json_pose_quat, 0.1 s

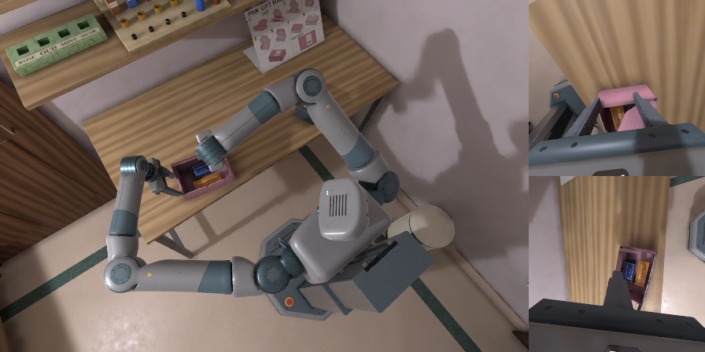R 550 155 250, 48 -11 -87, -85 20 -49, 0. L 594 327 79, -6 -26 -96, 97 -25 0, 76. Base. Camera 42 302 1205, 30 -24 -92, -61 -79 1
{"right": {"position": [0.550, 0.155, 0.250], "rotation": [0.158, -0.599, 0.760, -0.197], "gripper": 0.000}, "left": {"position": [0.594, 0.327, 0.079], "rotation": [0.085, 0.784, 0.606, -0.106], "gripper": 0.076}, "base": [0.000, 0.000, 0.000]}

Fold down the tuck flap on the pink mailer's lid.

{"right": {"position": [0.554, 0.155, 0.238], "rotation": [0.178, -0.594, 0.751, -0.227], "gripper": 0.001}, "left": {"position": [0.593, 0.328, 0.068], "rotation": [0.080, 0.785, 0.606, -0.102]}}
